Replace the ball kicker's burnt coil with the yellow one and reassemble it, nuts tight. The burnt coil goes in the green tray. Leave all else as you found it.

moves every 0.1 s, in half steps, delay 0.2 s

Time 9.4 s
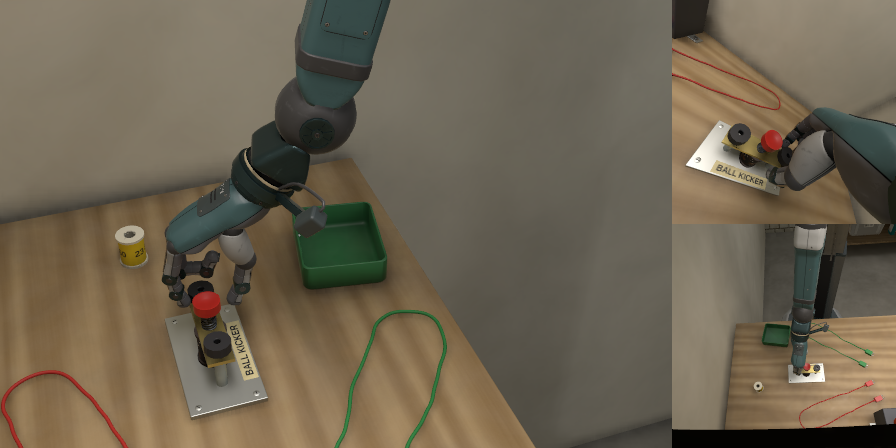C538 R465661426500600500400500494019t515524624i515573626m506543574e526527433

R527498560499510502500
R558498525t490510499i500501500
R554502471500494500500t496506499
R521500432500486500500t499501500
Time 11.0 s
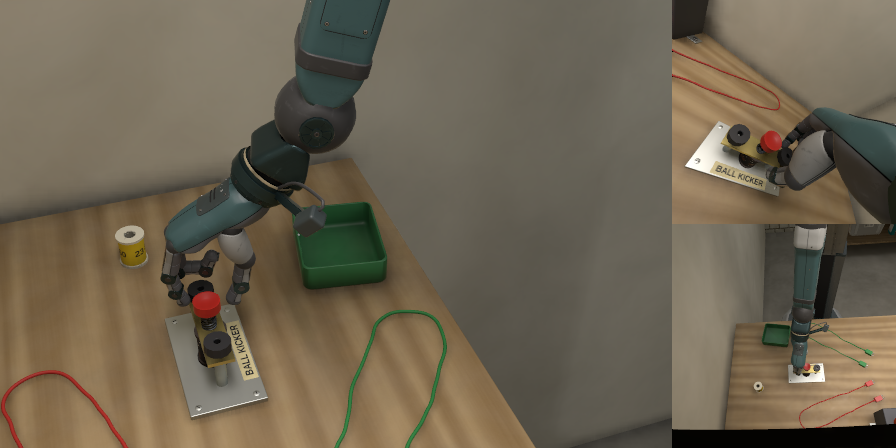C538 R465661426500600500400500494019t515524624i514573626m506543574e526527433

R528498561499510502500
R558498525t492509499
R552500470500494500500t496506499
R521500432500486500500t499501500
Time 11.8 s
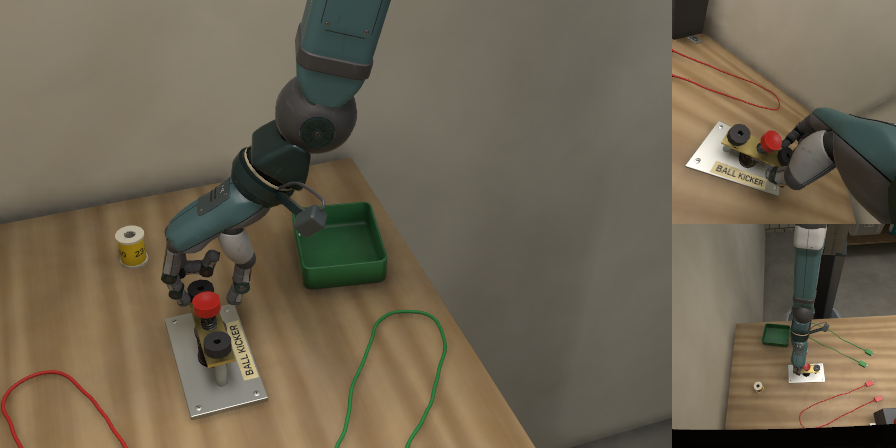C538 R465661426500600500400500494019t515524624i515573626m506543574e526527433

R492498558499510502500t495504499
R492500529t490511499i500501500
R493502507t494512498
R498500499t497509498
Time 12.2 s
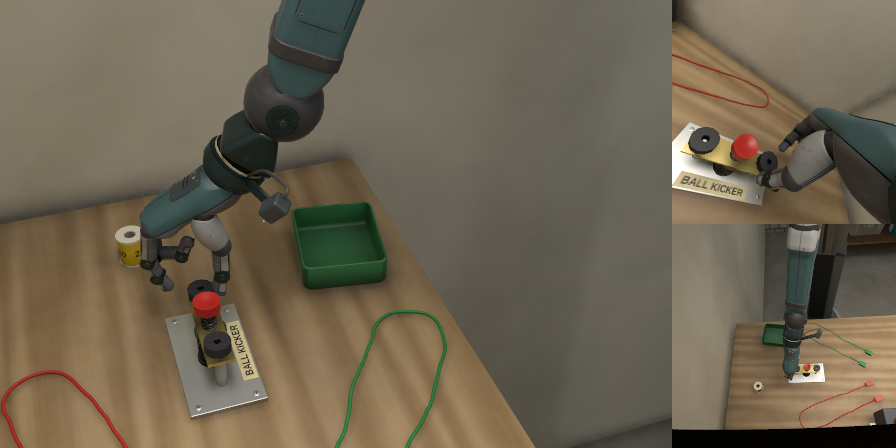C538 R459660434501600500400501500026t518515625i515569625m506543574e526529438

R501498498500500500500
R502498501t501501500
R522500503t502498501
R558500504t502496501
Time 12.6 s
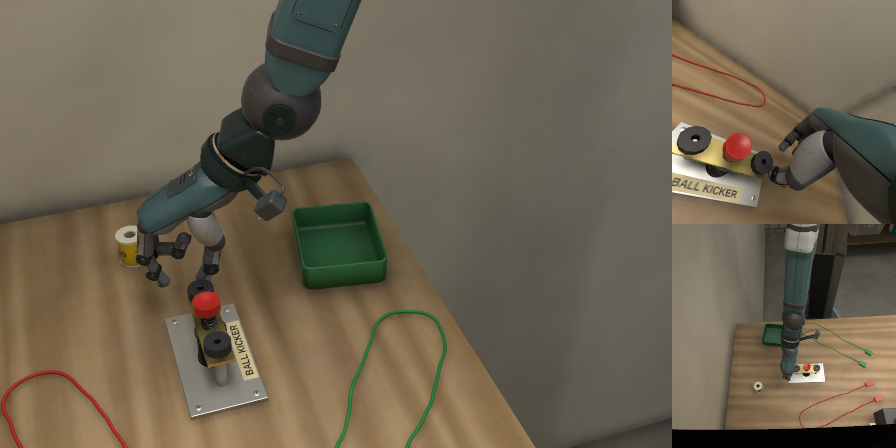C538 R458661434500600500400500500014t512528623i515569625m506543574e526529438

R563500493500498500500
R527498472500494500500
R501500457500492500500
R508502447500490500500
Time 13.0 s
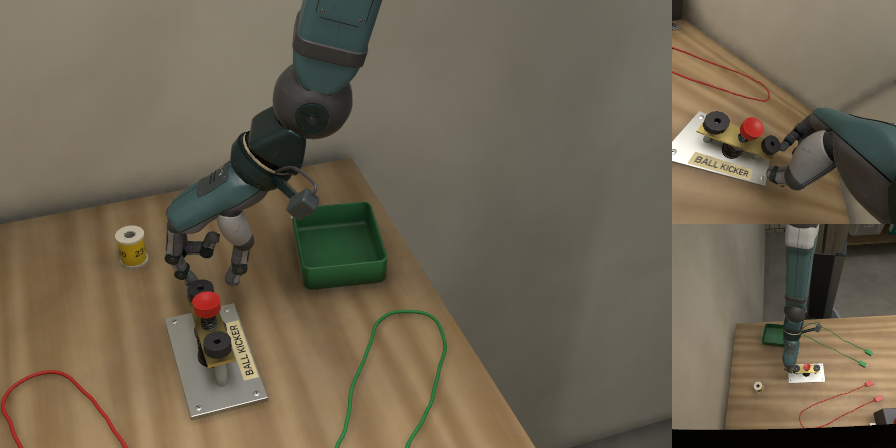C538 R467660434500600500400500499018t514525624i515572626m506543574e526525437

R499502453501492498500i502492499
R456502472i502489499
R440500500500500500500
R469500527500506500500i500499500
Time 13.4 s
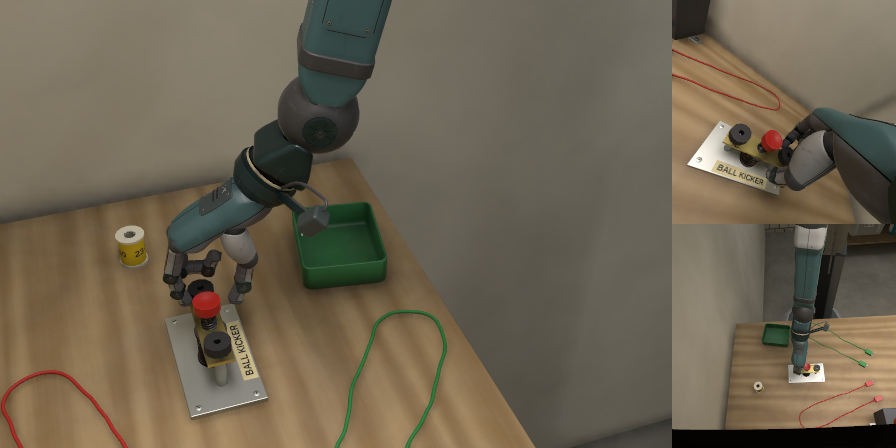C538 R466661426500600500400500494019t515524624i515573626m506543574e526526433

R497500544500508500500i499502500
R492500550500510500500
R504500544499508502500t494506499
R544500528t494511499
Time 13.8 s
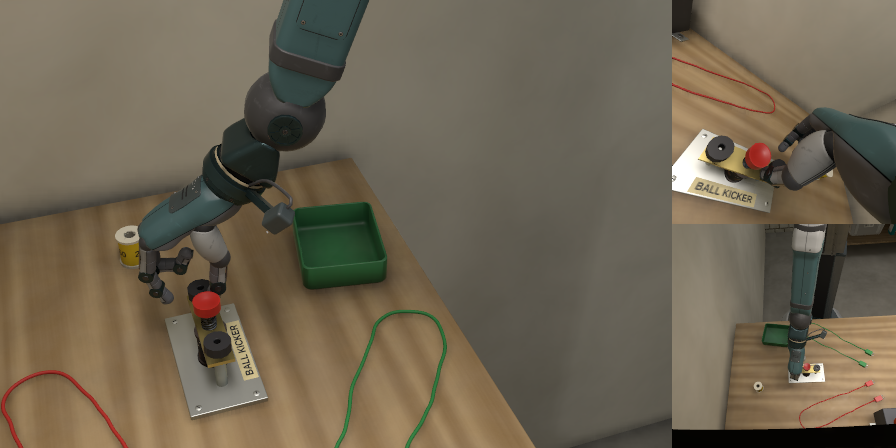C538 R460661430501600500400501498024t522517625i515569625m506543574e526529437

R559500499502498501500t497508499
R530498470502494501500t499502500
R505500455500492500500t500499500
R508504450499490497500
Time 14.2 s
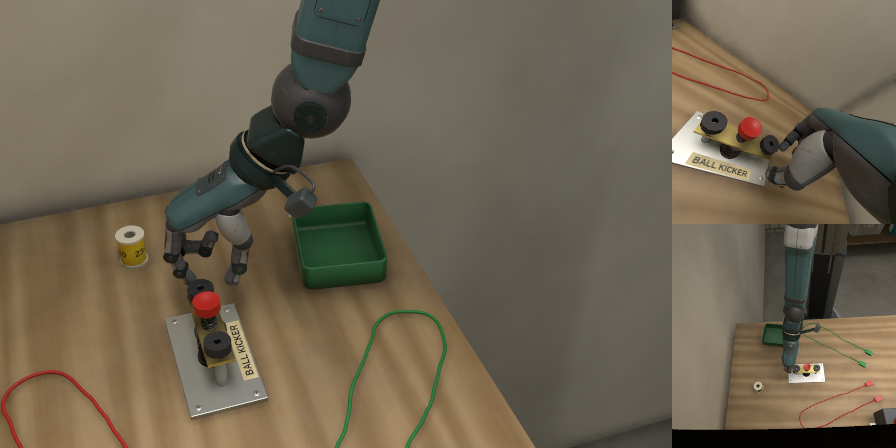C538 R466661435500600500400500500016t515525624i515569625m506543574e526526438

R507504454501492498500i502491499
R487502474i502489499
R473500503500502500500i502490499
R478502528500506500500i500499500
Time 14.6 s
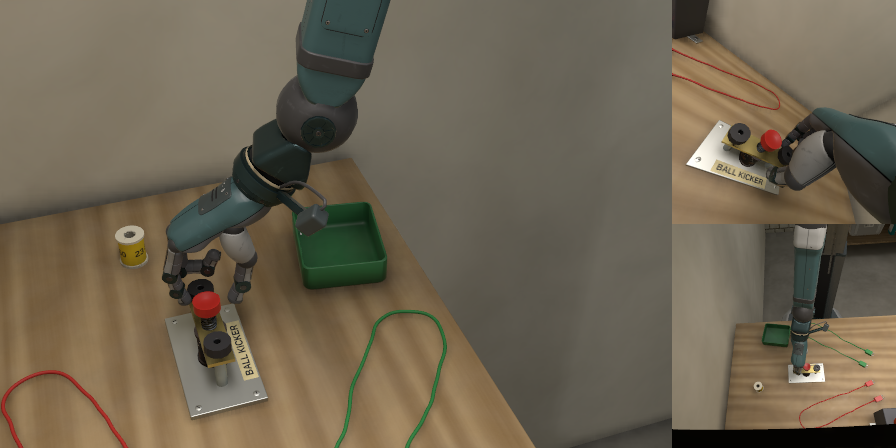C538 R467661426500600500400500494019t514525624i514575626m506543574e526525434

R491502530500506500500
R499500516i499503500
hold
Ri500501500
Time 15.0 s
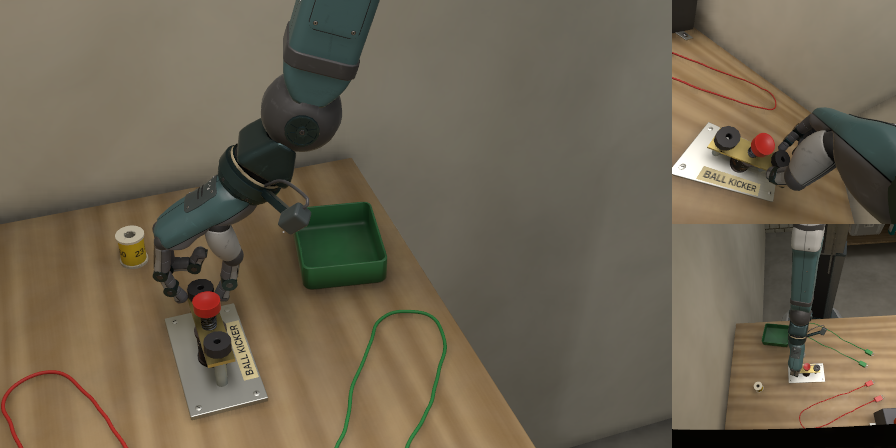C538 R463661429500600500400500497016t515525624i516568625m506543574e526527435

hold
hold
Rt501504500i500497500
hold
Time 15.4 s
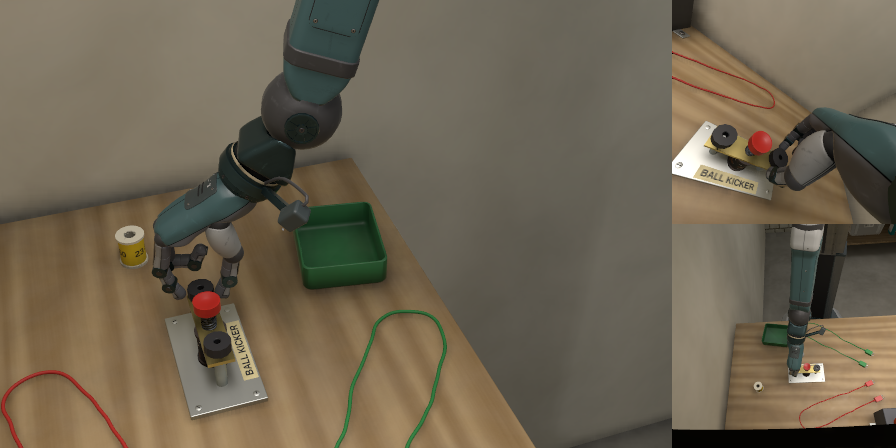C538 R463661430500600500400500497017t515524624i515569625m506543574e526527436

Rt501504500i500497500
Rt500499500i499497500
Ri500497500
Rt500502500i500499500
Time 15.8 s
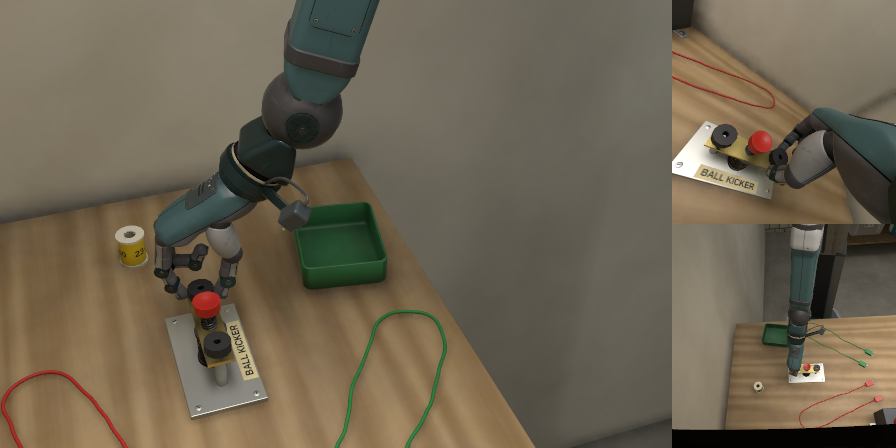C538 R463661430500600500400500497014t515526624i515567625m506543574e526527436

Rt501507499i501495499m500500498
Rt501509498i501494498m500500497
Rt501509498i501493498m500500497
R500498500m500500497
R500494500m500500497
Rm500500497
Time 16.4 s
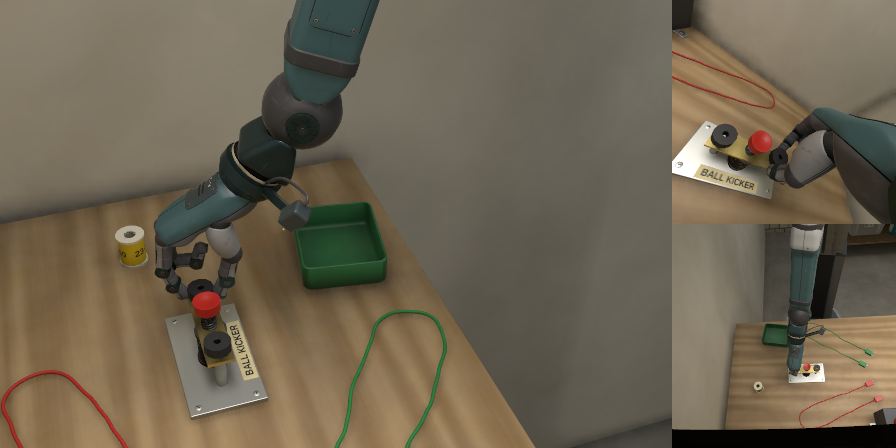C538 R463661430500600500400500497012t515528624i516566625m506543571e526527436

Rm500500497
hold
R500494500m500500497
R500482500
R504472501m500500497
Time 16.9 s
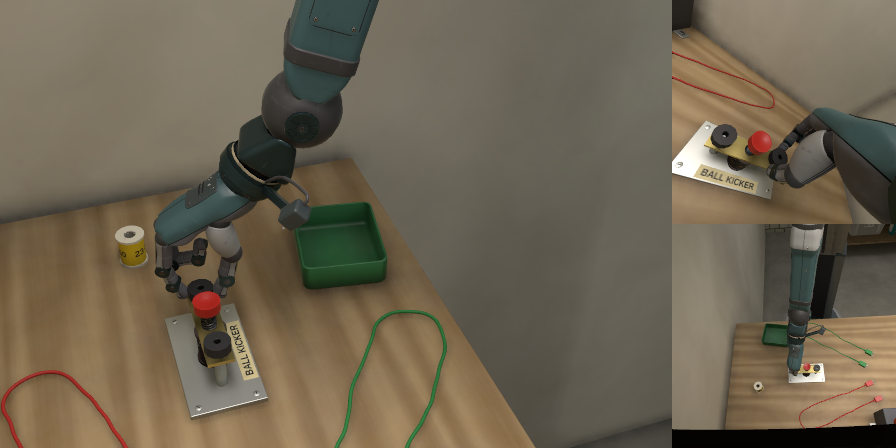C538 R463661430500600500400500497012t515528624i516566625m506544567e526527436

R522474508
R546490515500502500500t500505499i500497499m500501498
R566508521500504500500t500502500i500498500
R574518519498504499500t499498502i499502502m500500511
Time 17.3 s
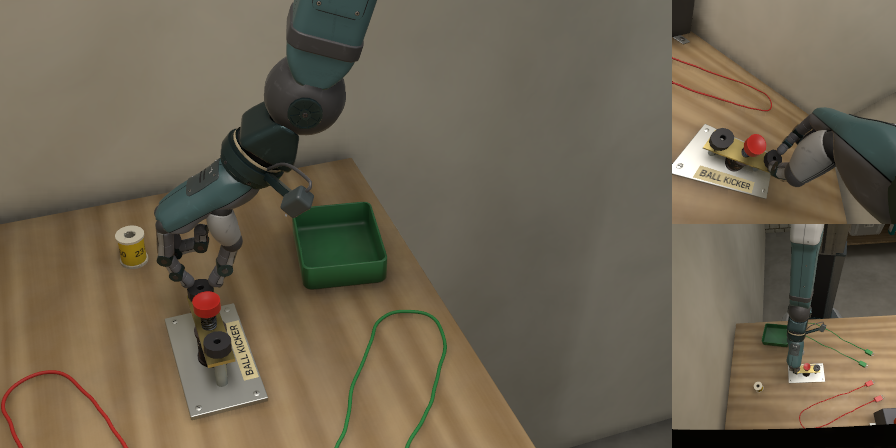C538 R466656431500600500400500497002t516535623i516560624m506544564e527521437

R551516514t499499502m500499511
Rt499501501i499500501
R502502501t500504500i500496500
Rt500506500i500495500
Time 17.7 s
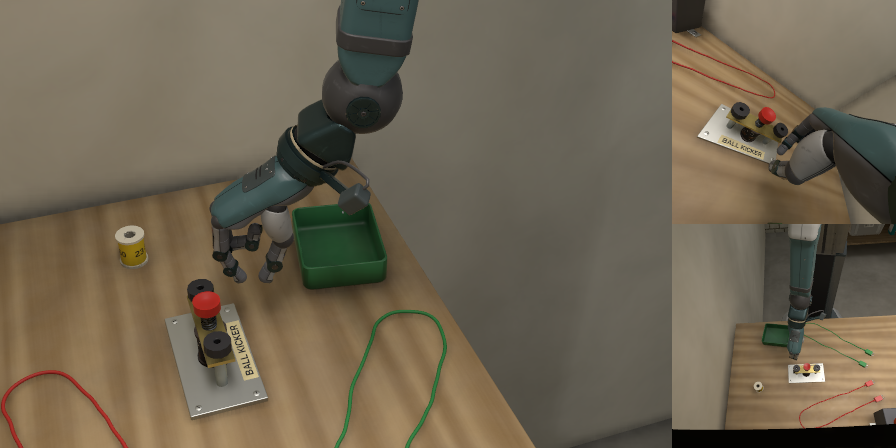C538 R477659434500600500400500500004t515534624i516562625m507543571e527521438

R500500500500500500500i501496500
Rt500504500i501495500
Rt500505500i501495500
R497494501t500490500i499508500
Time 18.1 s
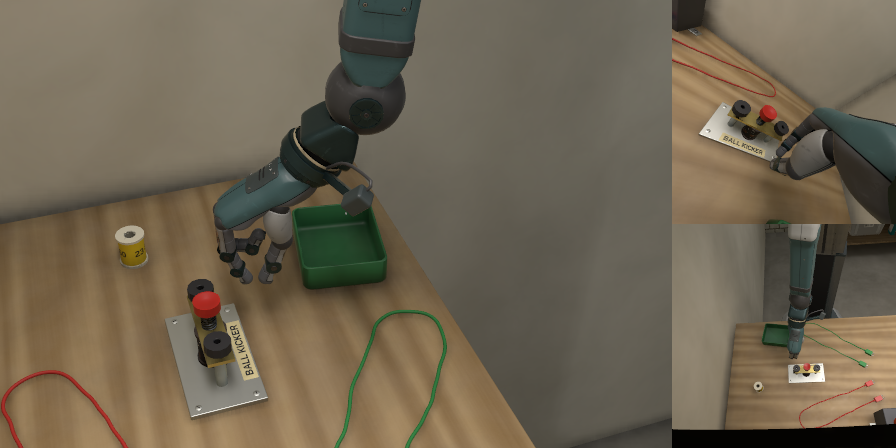C538 R478659434500600500400500500000t515539625i516557625m506543574e527521438

R493478500t500483500i499515500
R479468495
R454476490500498500500i499508500
R433496488
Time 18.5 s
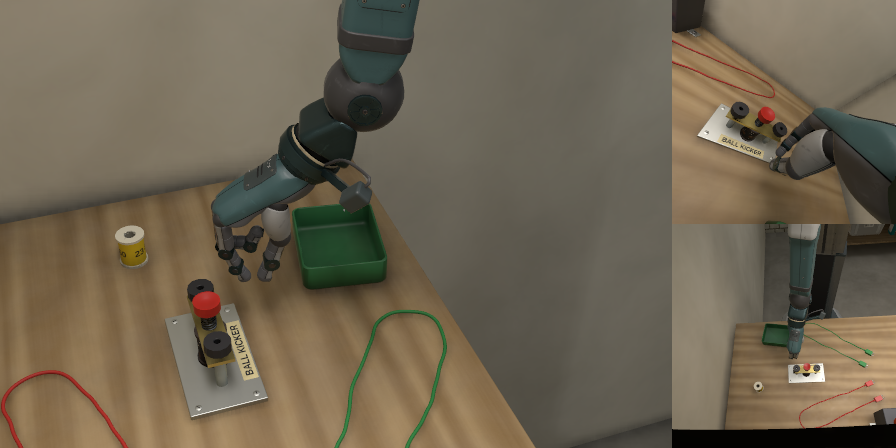C538 R477657434500600500400500500004t515534625i516561626m506543574e528519438

R437520488500498500500t500499500
R455532495
R479530510500502500500
R501520520
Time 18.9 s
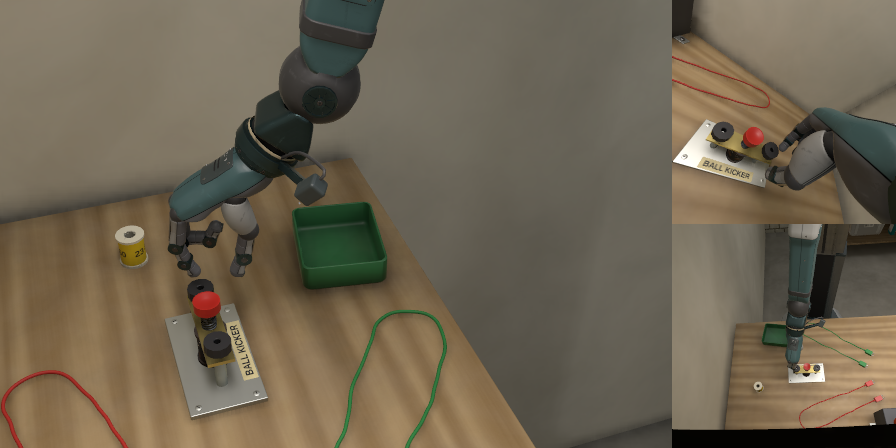C538 R466656432500600500400500498017t515524625i515569626m506543574e527522437

R525508517500502500500
R534502504
R515500481500496500500
R497500462500492500500
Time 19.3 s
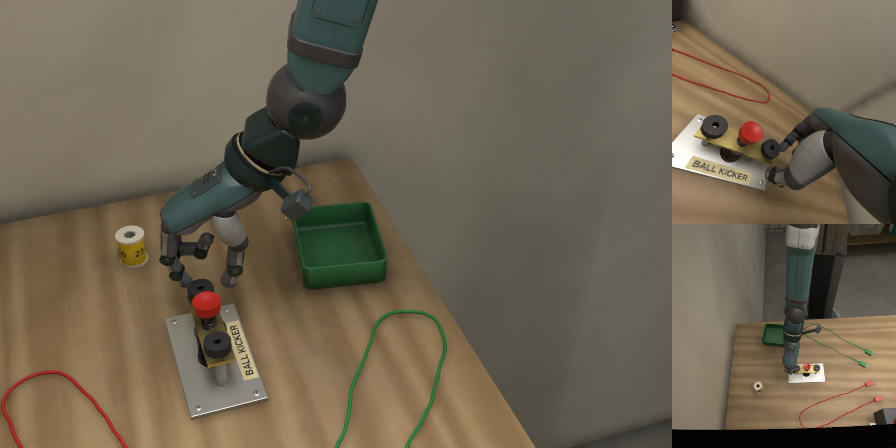C538 R465661434500600500400500500017t515524625i515569626m506543574e526526438

R504500449500490500500
R508502450500490500500i502493499
R471502468i502490499
R437500493500500500500i501492499
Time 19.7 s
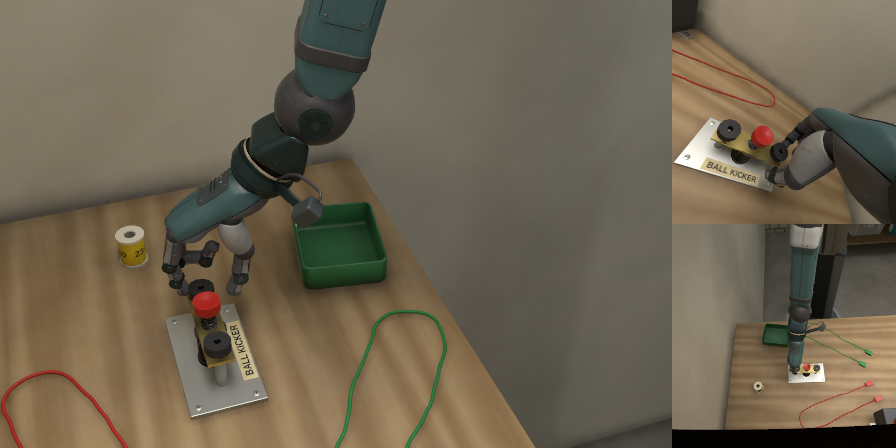C538 R466660427500600500400500495021t515524625i514576626m506543574e526525434

R456500521498504499500i500499500
R493500539500508500500
R499498548500510500500t495502499i499502500
R500500549500508500500
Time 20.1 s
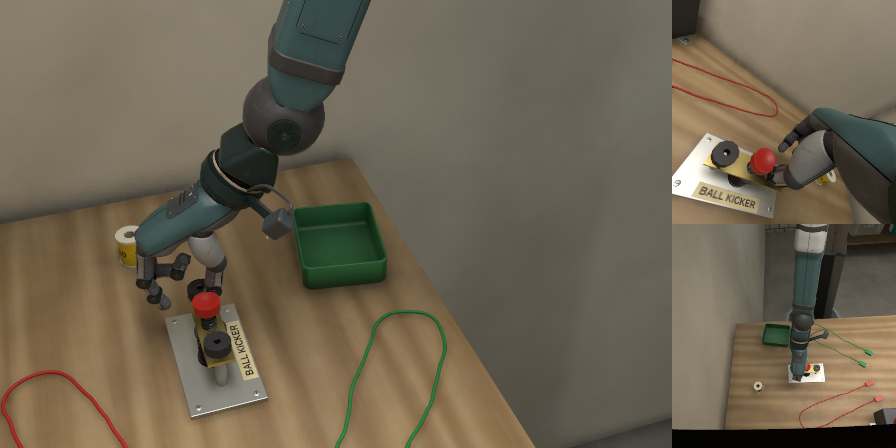C538 R459661426500600500400500495018t520523625i516567625m506543574e526529434

R534500538t484502500i500501500
R560500519t478507499i500501500
R541500482500496500500t491505499
R507500454500492500500t499501500
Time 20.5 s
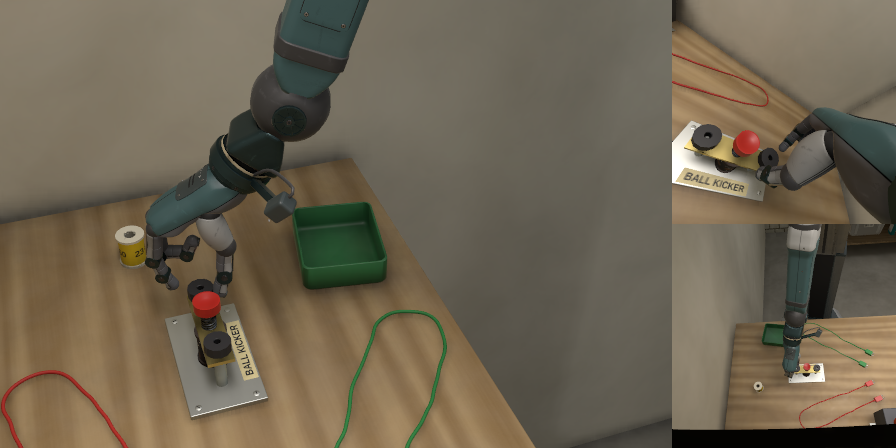C538 R462660434500600500400500500021t520520625i515569625m506543574e526527438

R505500447500490500500t503500500
R512502447501488498500i502494500
R495502465t502500500i502490499
R474502492500498500500i502489499
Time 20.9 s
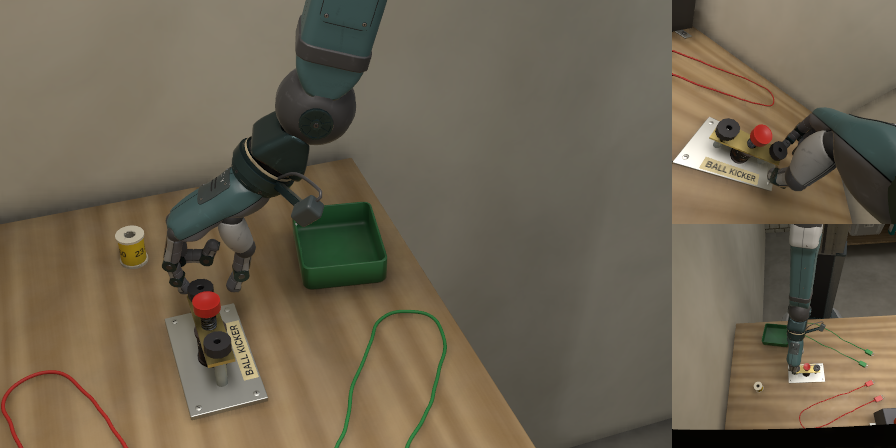C538 R466660430500600500400500497021t513524624i513578626m506543574e526525435

R475502519500504500500i500497499
R489502534500508500500i499501500
R499500523i499502500
hold
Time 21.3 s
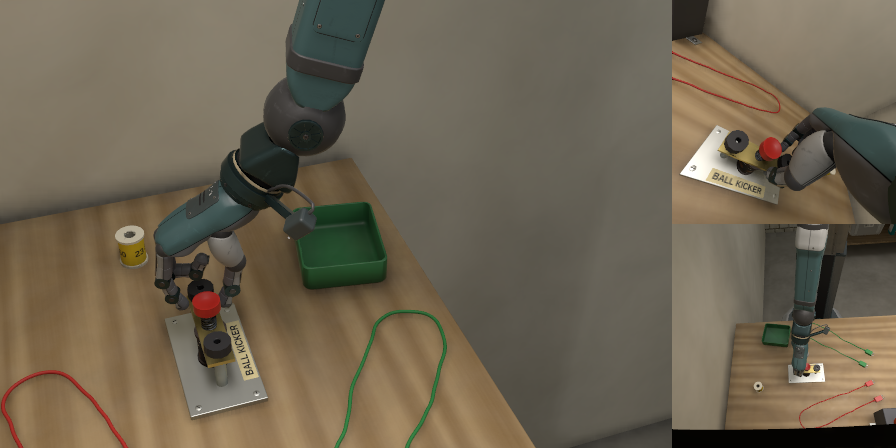C538 R463661427500600500400500494016t515524624i516567625m506543574e526527434

R500500500500500500500
hold
hold
Rt500502500i500498500
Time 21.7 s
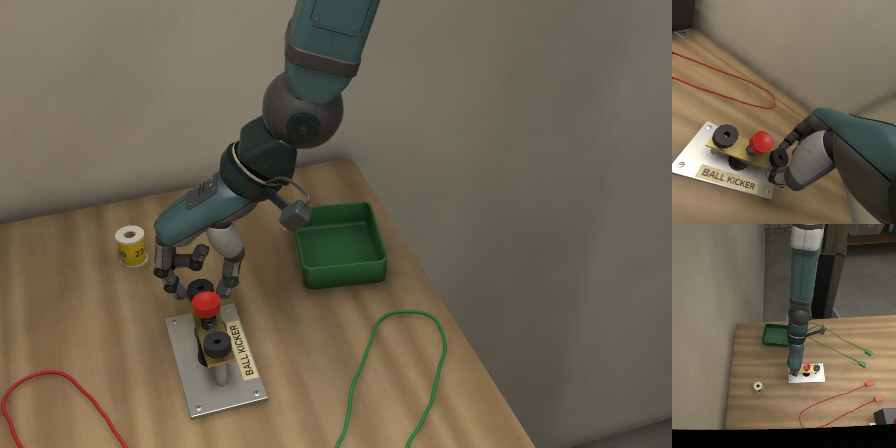C538 R463661430500600500400500497017t515524624i515569625m506543574e526527436

Rt500504500i500496500
Ri500496500
Rt500504500i500496500
Rt500501500i500499500
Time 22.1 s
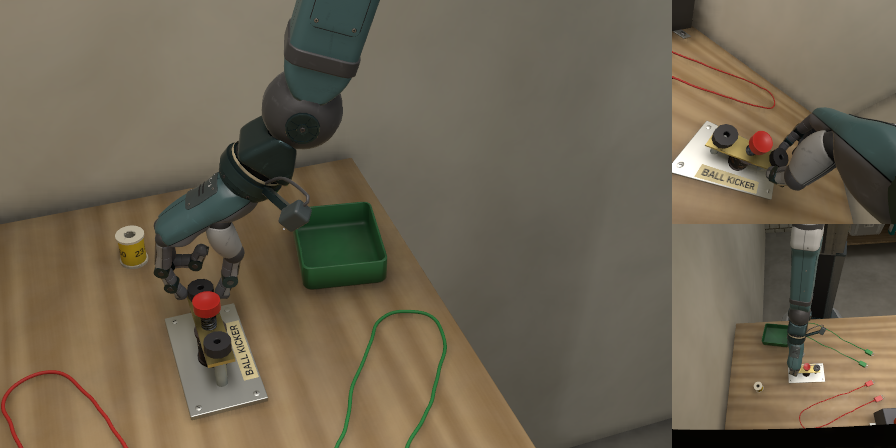C538 R463661430500600500400500497015t515526624i515568625m506543574e526527436

Rt501504499i501495499m500500498
Rt501507498i501492498m500500497
R500498500m500500497
R500496500t500507499i501492498m500500497
R500494500m500500497
Rm500500497
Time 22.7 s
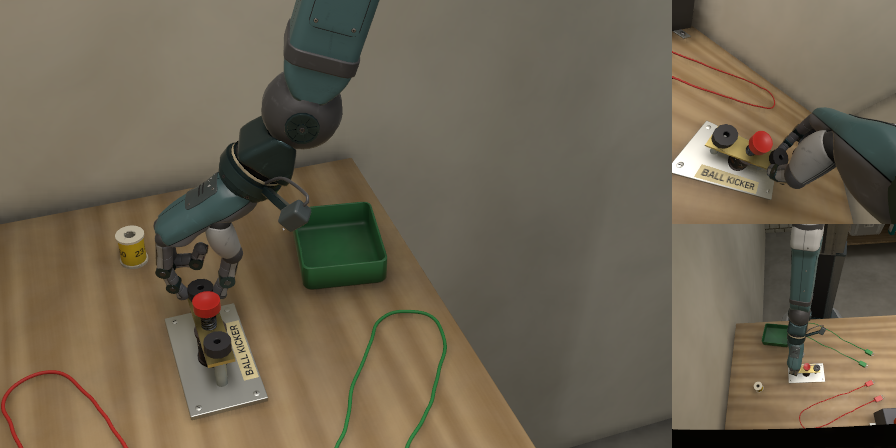C538 R463661430500600500400500497012t515528624i515566625m507543572e526527436

Rm500500497
hold
R502488501t501507498m500500497
R502478501
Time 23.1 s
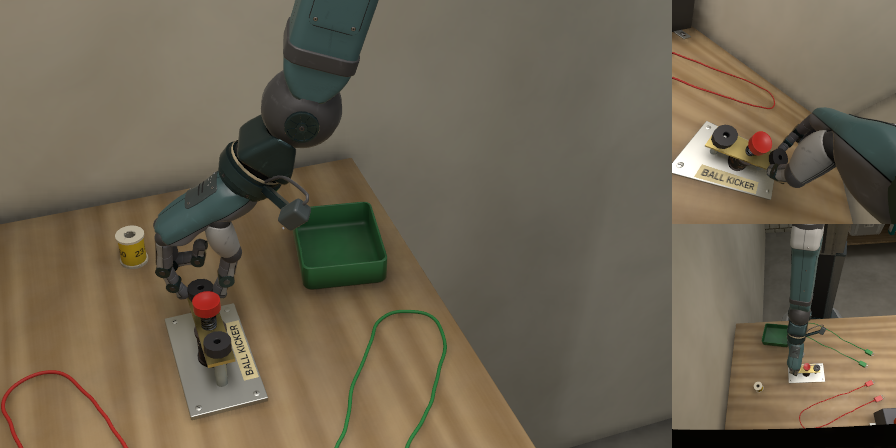C538 R463660430500600500400500497012t515528624i515566625m507543568e526527436

R515478506m500500497
R537488513500502500500
R560502519500504500500
R576514521500504500500m500501498
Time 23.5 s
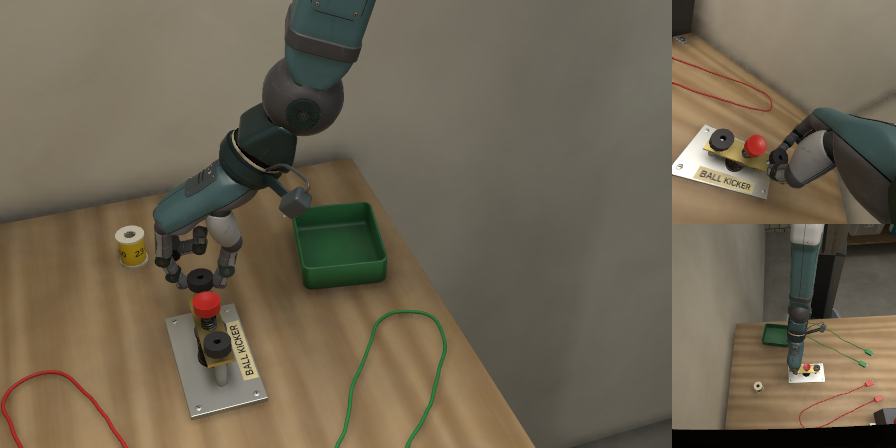C538 R464657430500600500400500497012t515528624i515566625m507544565e527523436

R578532517
R574550509
R558560504
R543560501
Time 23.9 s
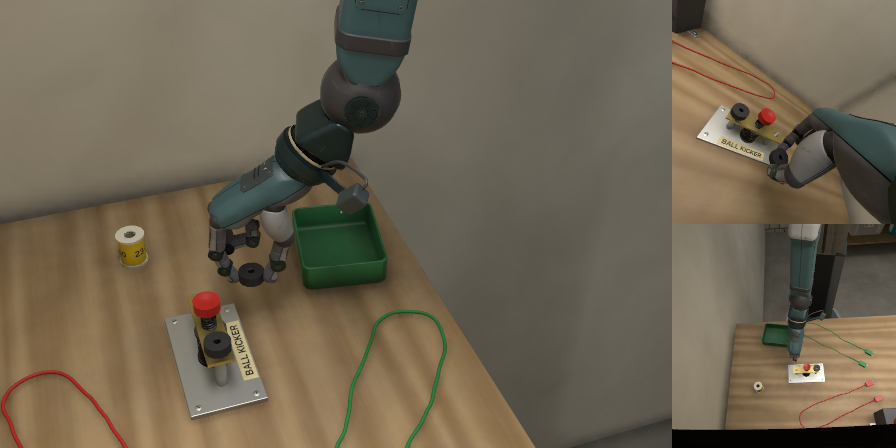C538 R478660434500600500400500499012t515528624i515566625m507544563e527521438

R524552500
R510540500
R502524501
hold
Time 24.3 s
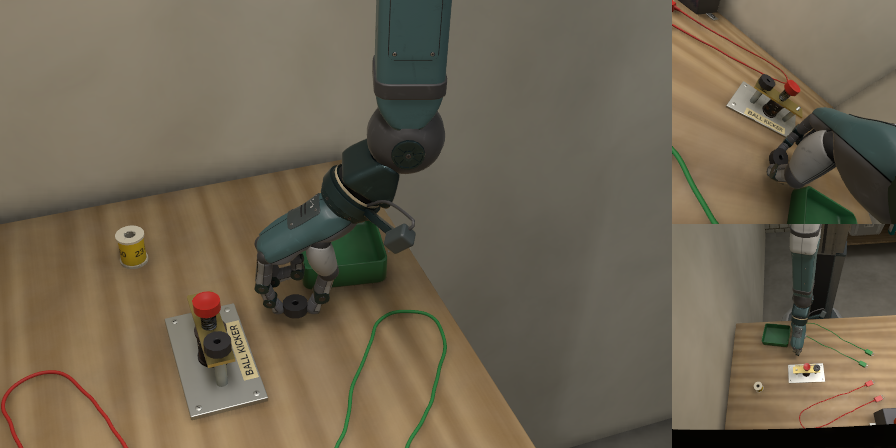C538 R488671434500600500400500499012t515528624i515566625m507545562e526531438

hold
hold
hold
Rt500503499i500497499
Rt500499500i500501500
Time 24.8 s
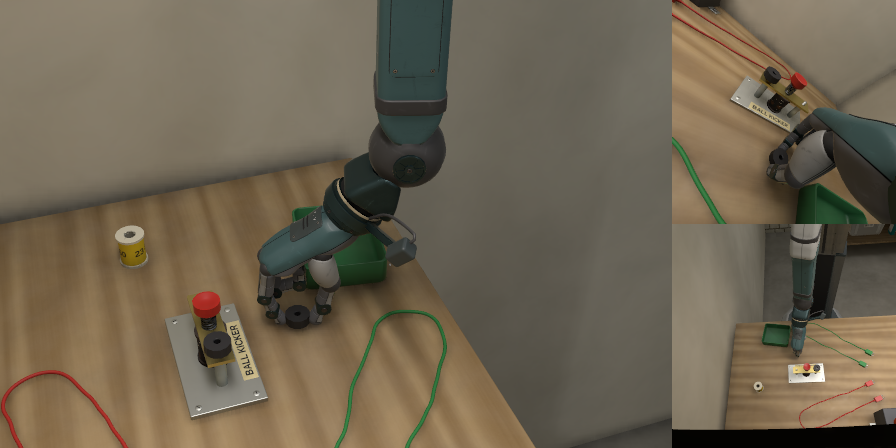C538 R488674434500600500400500499013t515527624i515566625m507545562e525534438

Rt500497500i500503500
Rt500496500i500505500
Rt500492500i500508500m500499504
Ri500509500m500499506
Ri500508500m500501507
Rt500498500m500500506
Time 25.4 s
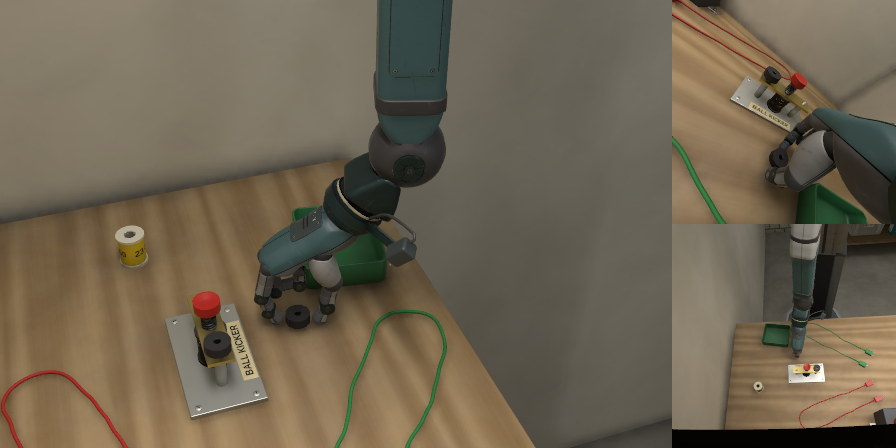C538 R488674434500600500400500499023t515521624i515573625m507544566e525534438

R500484500i500501500m500500506
R498460499
R495442482500496500500t500504500i500497500
R492434458500492500500t500501500i500499500
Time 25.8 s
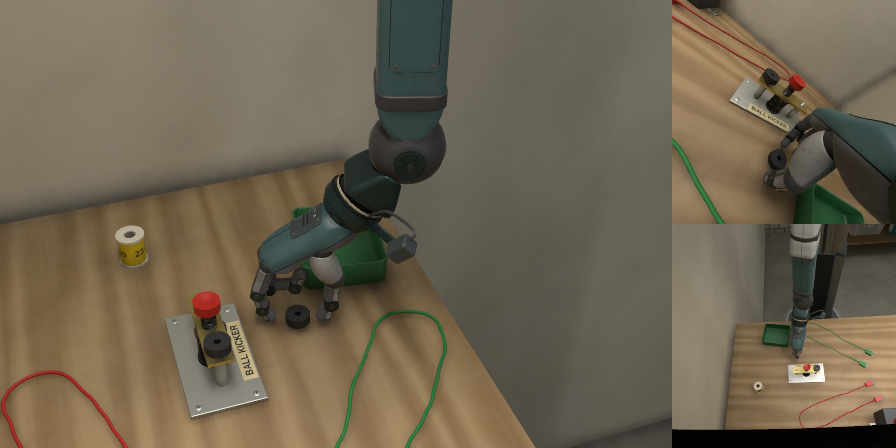C538 R488671434500600500400500499027t515519624i515577625m507544573e526531438

R484438435500486500500t500503500i500498500
R476448418500482500500t500498500
R457464422500484500500
R437480437498490499500
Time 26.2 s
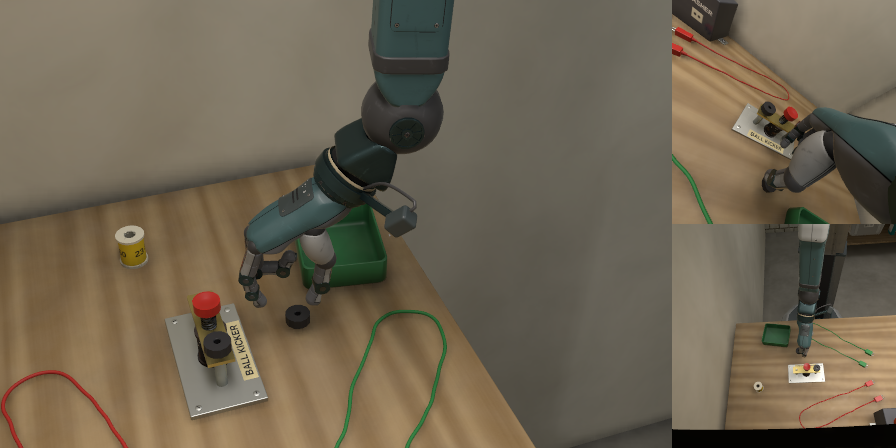C538 R485659425499600500400499492024t515521624i515576625m507544574e527521433

R430490457498494499500
R437496476
R460500487500498500500
R485500494
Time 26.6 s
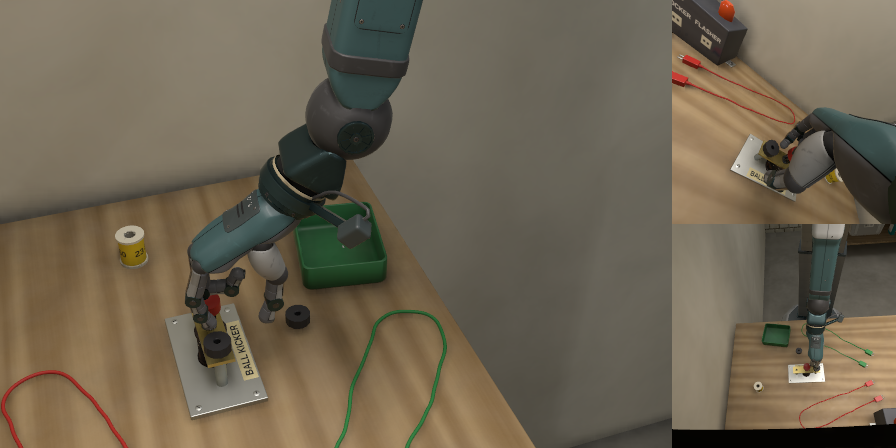C538 R471655413500600500401500485025t515519624i515575625m507544574e528520426

R498500499
hold
Rt500502500i500499500
R500510500t500505500i500496500
R500522500
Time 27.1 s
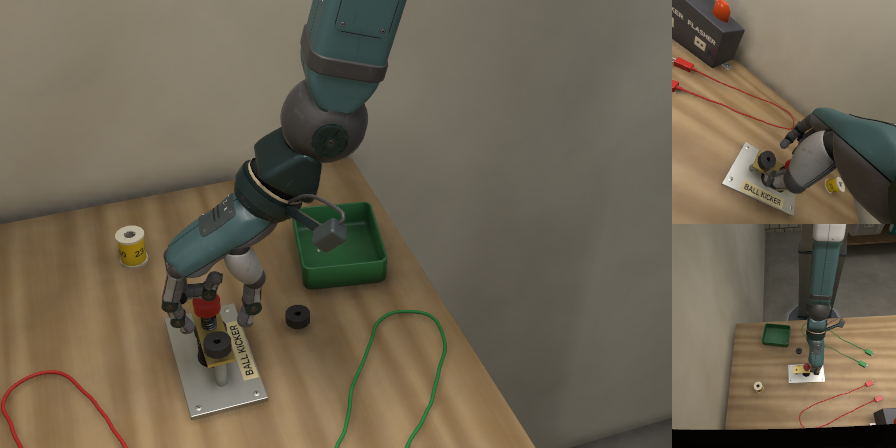C538 R469655412500600500401500484025t515519624i515575625m507544574e528521425

R500528500i500496500
R500526500t500502500
R499518509500502500500t500499500i499500500
R498508520500504500500t500501500i500498500
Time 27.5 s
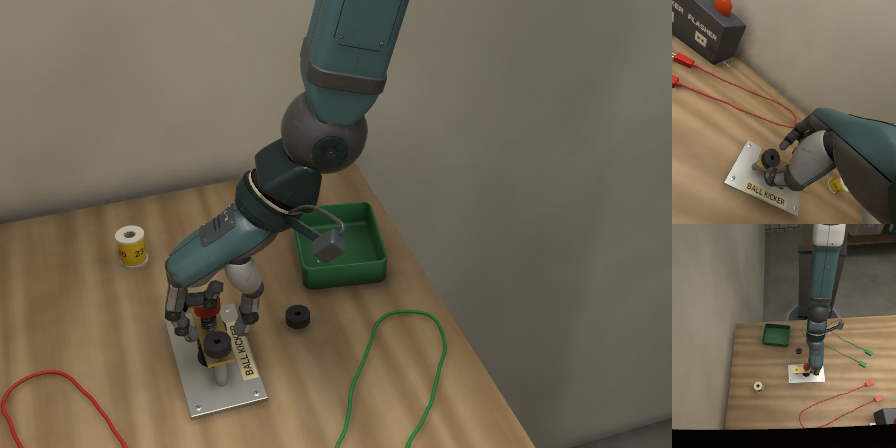C538 R469659412500600500401500484019t515523624i515571625m507544574e528524425

R511502522500504500500t500500501i500500501
R531498519t500503500i500498500
R527498497500498500500t500501500i500499500
R508500471500494500500i500499500
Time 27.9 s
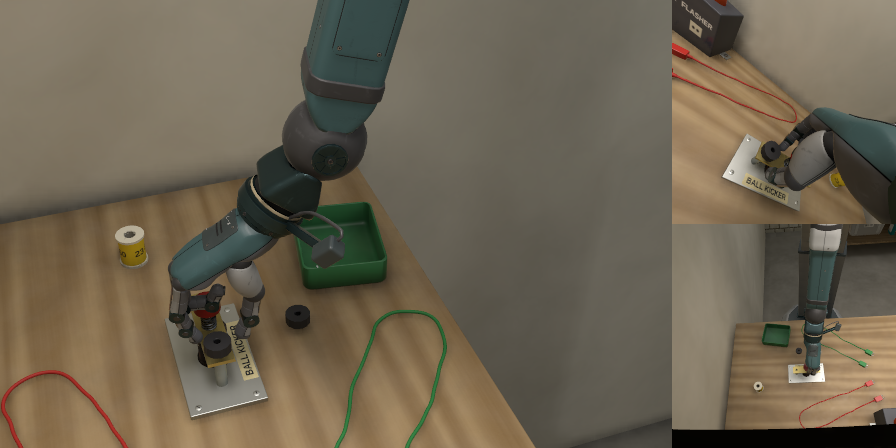C538 R471662416500600500401500487018t515524625i515570626m507544574e527525427

R505502455500492500500t500499500
R517502446500490500500
R496502453501492498500i502491499
R452502467i502488498
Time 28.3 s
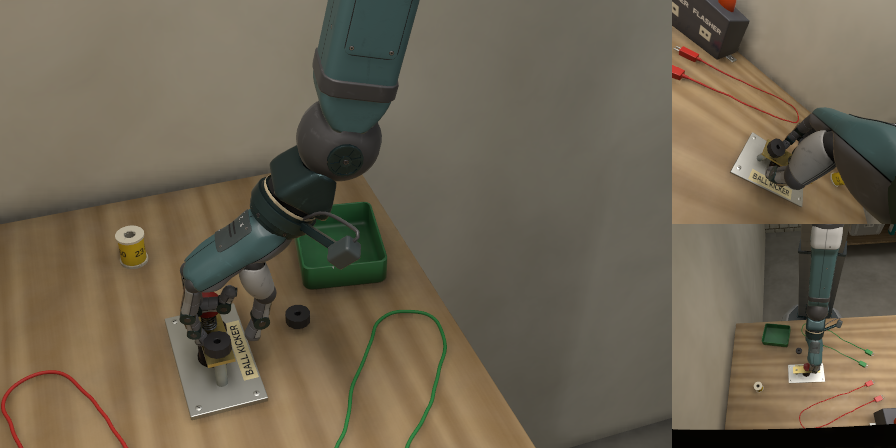C538 R472661412500600500401500484021t515525624i513577626m507544574e527525425

R443498497500502500500i501495499
R475500529500506500500i500500499
R494500544499508502500i500502501
R484498547499508502500
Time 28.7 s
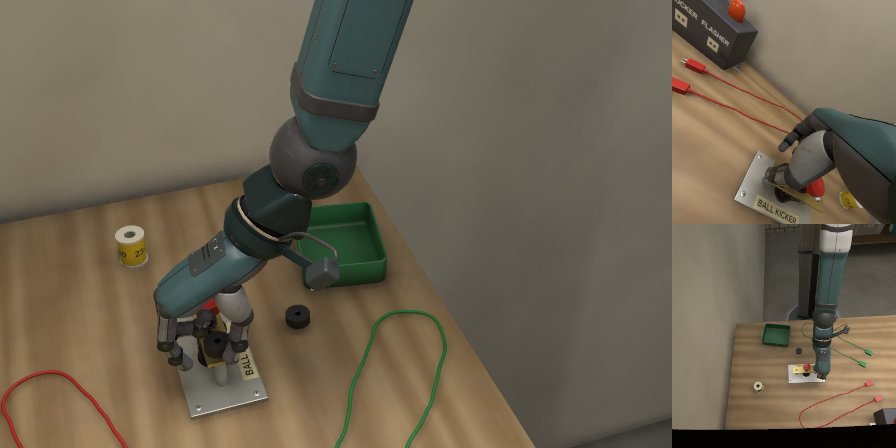C538 R466661406501600500402501481017t516523625i516567625m507544574e528528422

R504500544500506500500t493505499
R546500529t493510499
R563500485500496500500t496507499
R544498440499488502500t499502500
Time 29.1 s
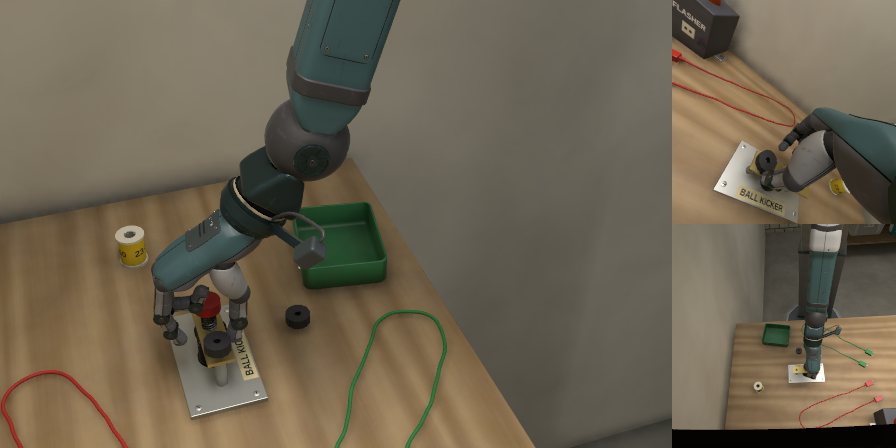C538 R466661415500600500401500487022t517519625i516570626m507544574e527527427

R495500433500488500500t501500500m499500501
R452502453501492498500i503487498
R440498502500502500500t501499500i501492498
R460500558500512500500i500498499
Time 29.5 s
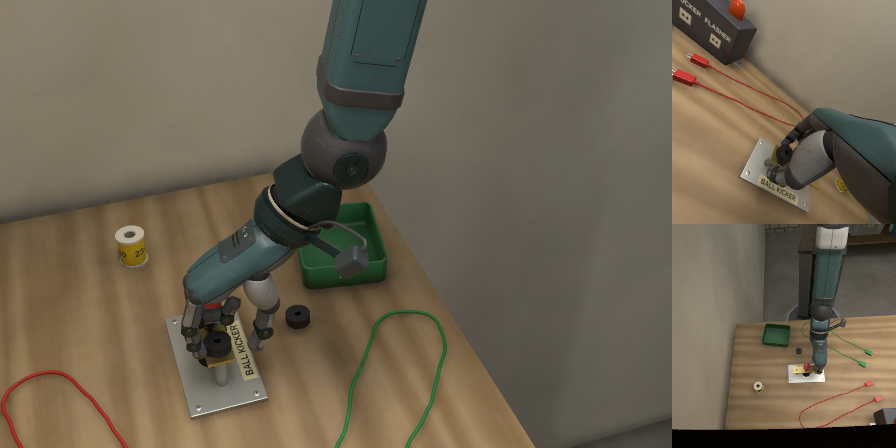C538 R471661407500600500402500481018t515525624i515572626m506544574e528527422

R507500568500512500500i499501501
R550500547t491507500
R558500494500496500500t493508499
R540498442500488500500t498502500
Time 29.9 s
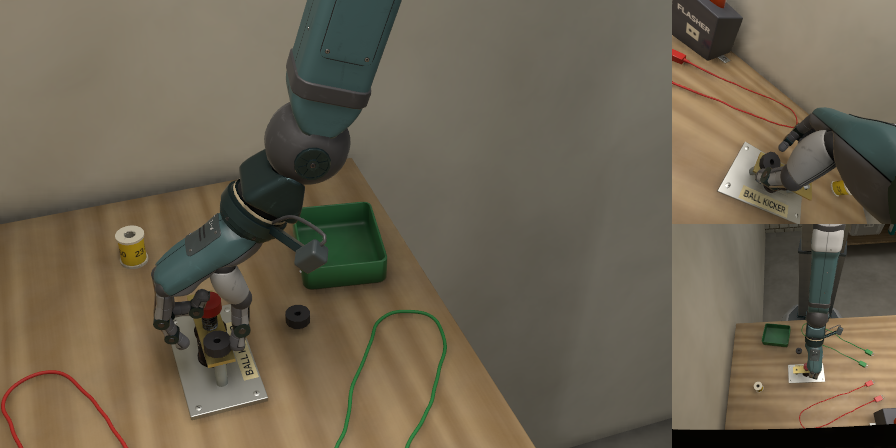C538 R466661414500600500401500486023t520518625i516569625m506544575e527527427

R493500432500488500500i501498499
R454502451
R440498502500502500500i501492499
R460498558500512500500i500498500
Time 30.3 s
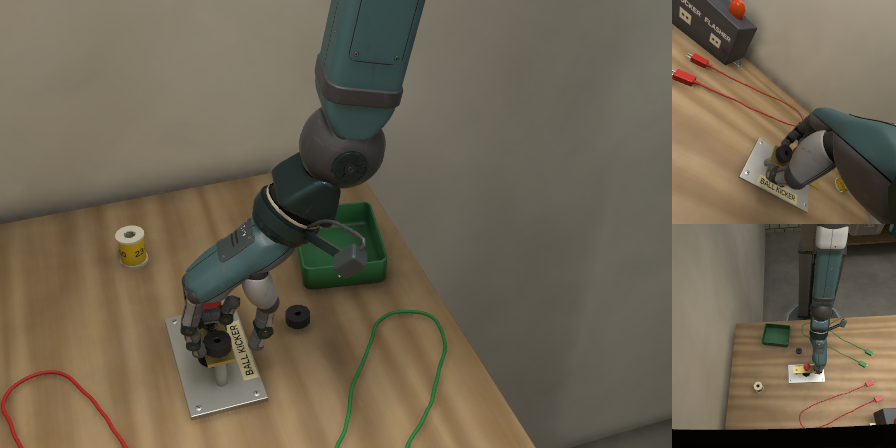C538 R472661408500600500402500481020t514524625i514575626m506544575e528525423

R507498568499512502500
R549500546t490508499
R561502493500496500500t495508498
R540500442500486500500t499502499
